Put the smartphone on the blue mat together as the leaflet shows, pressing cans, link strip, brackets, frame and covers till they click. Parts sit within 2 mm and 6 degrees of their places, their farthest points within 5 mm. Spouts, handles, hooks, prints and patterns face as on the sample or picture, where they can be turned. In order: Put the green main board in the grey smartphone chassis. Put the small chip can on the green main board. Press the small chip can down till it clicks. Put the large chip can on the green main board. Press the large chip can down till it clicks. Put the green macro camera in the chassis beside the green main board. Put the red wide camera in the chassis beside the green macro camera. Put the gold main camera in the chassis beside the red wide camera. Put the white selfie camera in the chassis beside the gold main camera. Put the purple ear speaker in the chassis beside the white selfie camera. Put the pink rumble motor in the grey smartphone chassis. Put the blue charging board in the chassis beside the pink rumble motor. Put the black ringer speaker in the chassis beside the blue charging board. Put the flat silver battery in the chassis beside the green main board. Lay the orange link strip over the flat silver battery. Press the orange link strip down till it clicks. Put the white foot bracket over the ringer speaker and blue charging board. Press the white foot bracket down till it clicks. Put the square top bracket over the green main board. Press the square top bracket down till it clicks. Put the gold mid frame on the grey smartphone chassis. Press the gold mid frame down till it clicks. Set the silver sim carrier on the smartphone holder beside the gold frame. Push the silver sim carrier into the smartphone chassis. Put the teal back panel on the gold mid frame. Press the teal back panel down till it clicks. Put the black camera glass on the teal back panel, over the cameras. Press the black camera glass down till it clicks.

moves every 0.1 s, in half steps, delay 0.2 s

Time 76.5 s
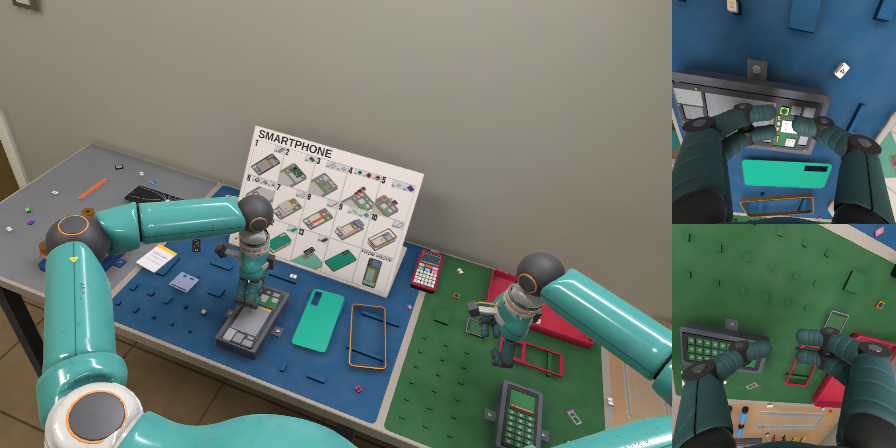C540 R595691394500599512500488599023t500479630i512519630m488519630e632628323 L477705431501600500523500597015t500517630i512485631m488485630e409643398

L504488498
L511476493500502500500
L537476473500508500500
L560482452500514500500
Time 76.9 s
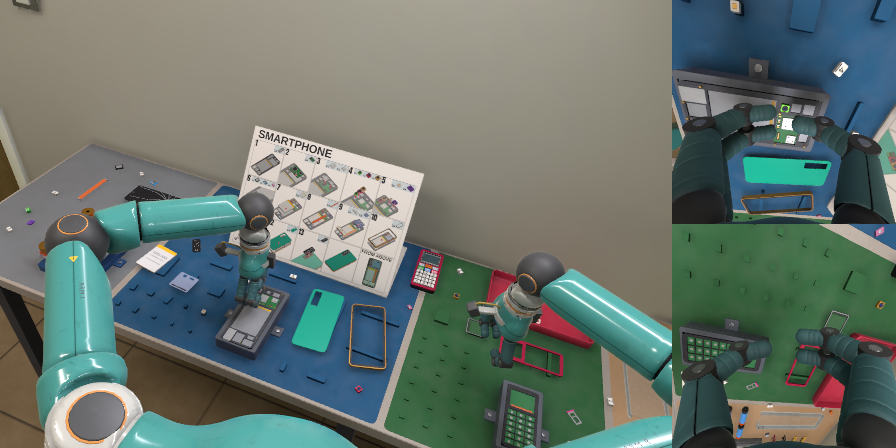C540 R594691394500599512500488599023t500479630i512519630m488519630e632628323 L478702430501600500524499597015t500517630i512485631m488485630e409642398

L571490441500518500500
L574498439500518500500
L575500437500518500500e557492514
L577500438500518500500
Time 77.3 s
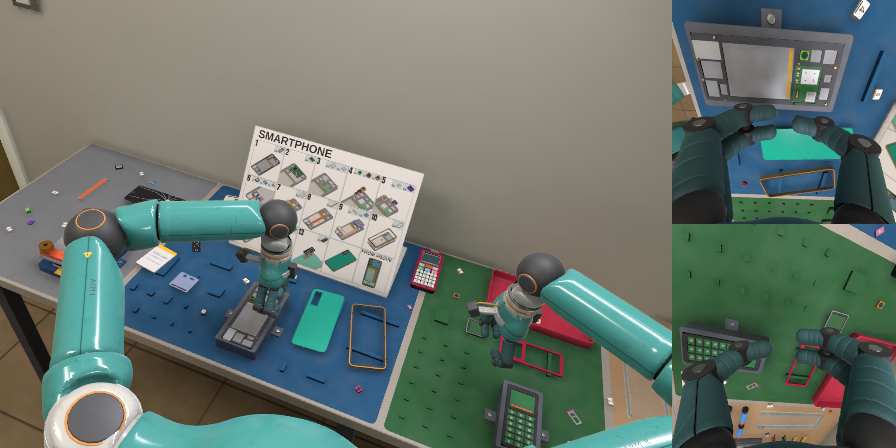C540 R595691394500599512500488599023t500479630i512519630m488519630e632628323 L492700418501600500536499593015t500517630i512485631m488485630e419641401

L578500436500518500500
L578500436500518500500
L575500437498516499500
L575498437498516499500
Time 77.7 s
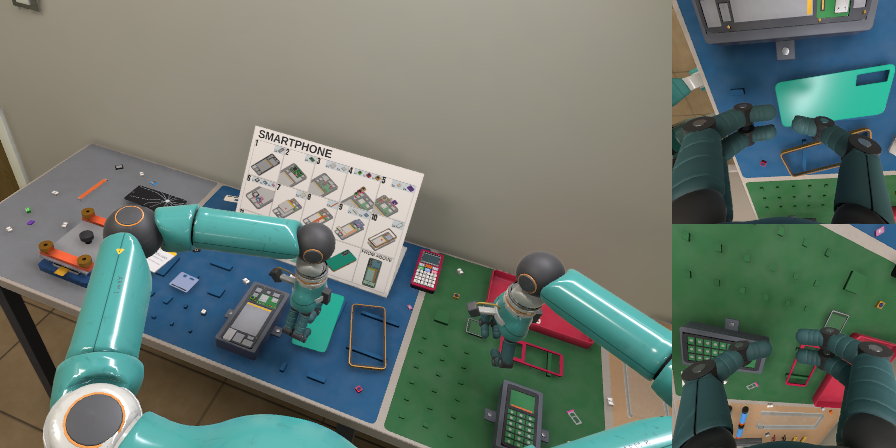C540 R595691394500599512500488599023t500479630i512519630m488519630e632629323 L509700404500600501548499588015t500517630i512485631m488485630e434641404

L575498437500518500500e584494495
L577500438500518500500e584494490
L573508441498518499500e581502487
L566516446498516499500e571508485
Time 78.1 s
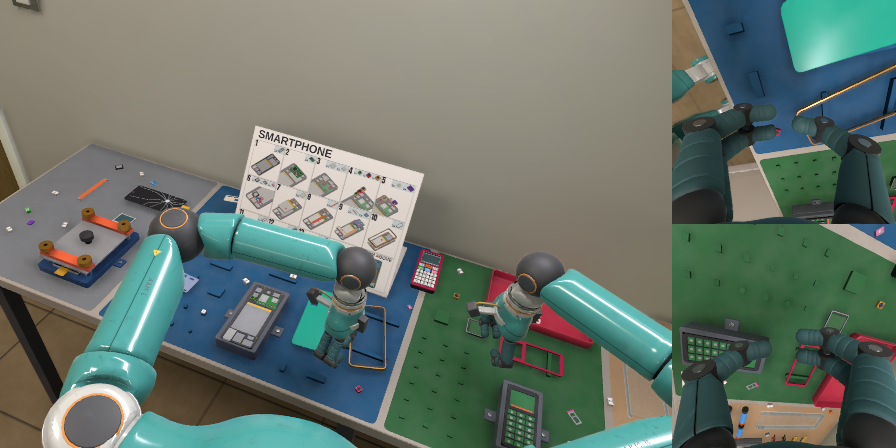C540 R594691394500599512500488599023t500479630i512519630m488519630e632629323 L526700391500600500559500580015t500517630i512485631m488485630e452640403

L541522466501510498500
L515526486
L505518496
hold
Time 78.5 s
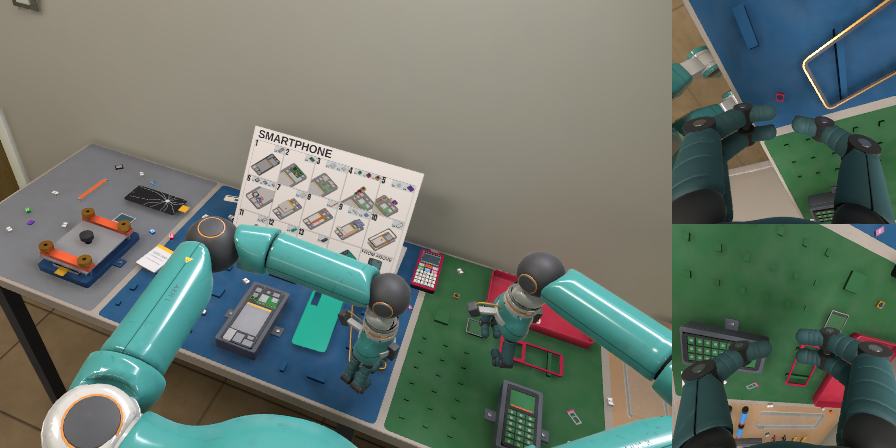C540 R595691394500599512500488599023t500479630i512519630m488519630e632628323 L536705383500600500565500576015t500517630i512485631m488485630e463642401

hold
hold
L494514499
L489528498
L489542498500502500500
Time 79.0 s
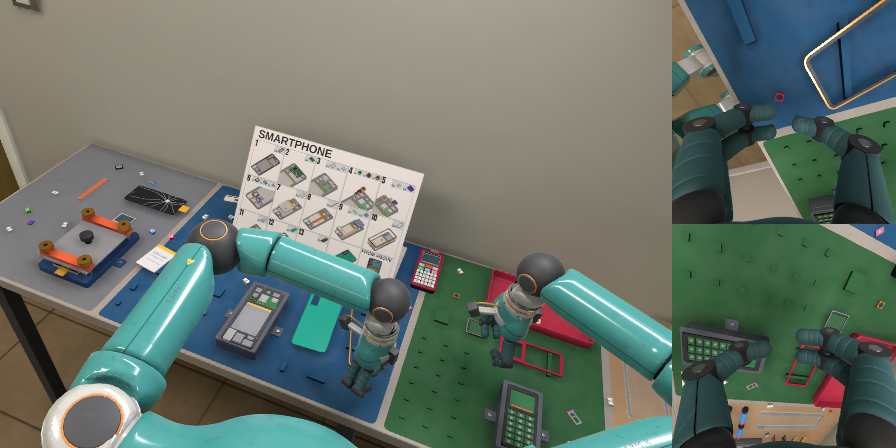C540 R595691394500599512500488599023t500479630i512519630m488519630e632628323 L536706382500600500565500576015t500517630i512485631m488485630e463643402

L491546499
L495536497
L497522498
hold
